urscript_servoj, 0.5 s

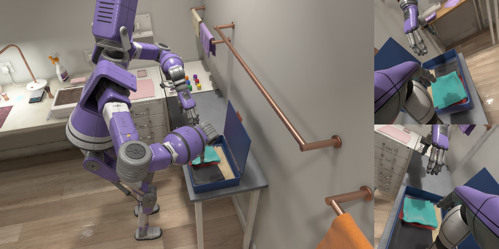R joints 71 82 -66 117 105 -51 -46, 373 -255 922, -5 0 -100, 34 94 -2, 96, tips 15 -12 123, 21 105 125, 4 106 126, -13 107 122. L joints 79 42 -79 131 54 -60 16, 338 -8 914, 0 -1 -100, -32 95 0, 96, tips 15 12 123, 21 -105 124, 4 -106 125, -12 -107 122. Torso joints 459. Base. Camera 217 -1031 1757, 9 75 -65, 98 -17 -6
servoj([1.2393, 1.4262, -1.1456, 2.0400, 1.8373, -0.8968, -0.8097]) # right
rq_move(0) # right
set_thumb([0.015, -0.012, 0.123]) # right
set_index([0.021, 0.105, 0.125]) # right
set_middle([0.004, 0.106, 0.126]) # right
set_ring([-0.013, 0.107, 0.122]) # right
servoj([1.3742, 0.7348, -1.3827, 2.2818, 0.9361, -1.0486, 0.2728]) # left
rq_move(0) # left
set_thumb([0.015, 0.012, 0.123]) # left
set_index([0.021, -0.105, 0.124]) # left
set_middle([0.004, -0.106, 0.125]) # left
set_ring([-0.012, -0.107, 0.122]) # left
set_torso([0.459])
set_base([0.000, 0.000, 0.0000])

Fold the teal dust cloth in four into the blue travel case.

servoj([1.2390, 1.4276, -1.1457, 2.0431, 1.8344, -0.8948, -0.8047]) # right
set_middle([0.004, 0.107, 0.126]) # right
set_ring([-0.013, 0.106, 0.122]) # right
servoj([1.3709, 0.8092, -1.3679, 2.3214, 0.9550, -1.0404, 0.2624]) # left
